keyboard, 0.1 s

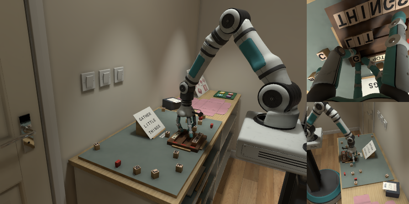R 201 507 1113, 2 100 -1, -99 2 16, 26, tips 0 -21 147, 106 -35 135, 10 15 146, -14 20 147, -105 -34 135. Base. Camera 566, 1 30 96, 100 -3 0

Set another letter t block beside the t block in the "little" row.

> a10 r4 s3 z16 thumb 0 -2 0 index 3 0 -2 middle 2 2 1 ring -1 1 0 little -2 -1 -2
